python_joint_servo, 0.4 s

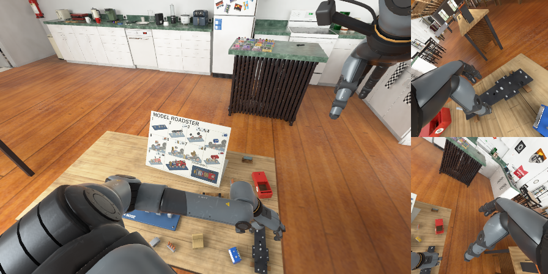R joints 99 41 -52 85 -111 100 -121, 548 34 576, 0 0 -100, 100 0 0, 96, tips 17 -13 122, 29 106 123, 6 107 125, -18 107 121. L joints 19 43 -57 108 42 -44 -6, 457 45 64, 1 -2 -100, -45 89 -2, 70, tips 17 -4 124, 28 -90 125, 6 -90 125, -13 -40 67. Torso joints 795. Base. Head 38 41. Camera 117 52 758, 59 47 -65, 62 -79 0
right.servo_j([1.720, 0.720, -0.900, 1.488, -1.944, 1.744, -2.107])
right.gripper.move(0.096)
right.move_thumb(0.017, -0.013, 0.122)
right.move_index(0.029, 0.106, 0.123)
right.move_middle(0.006, 0.107, 0.125)
right.move_ring(-0.018, 0.107, 0.121)
left.servo_j([0.337, 0.742, -0.989, 1.892, 0.740, -0.772, -0.098])
left.gripper.move(0.070)
left.move_thumb(0.017, -0.004, 0.124)
left.move_index(0.028, -0.090, 0.125)
left.move_middle(0.006, -0.090, 0.125)
left.move_ring(-0.013, -0.040, 0.067)
torso.move(0.795)
base.move(0.000, 0.000, 0.000)
head.move(0.666, 0.714)

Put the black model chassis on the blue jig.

left.servo_j([0.337, 0.718, -1.011, 1.833, 0.735, -0.758, -0.114])
left.gripper.move(0.064)
left.move_thumb(0.017, -0.007, 0.124)
left.move_index(0.028, -0.085, 0.125)
left.move_middle(0.006, -0.085, 0.125)
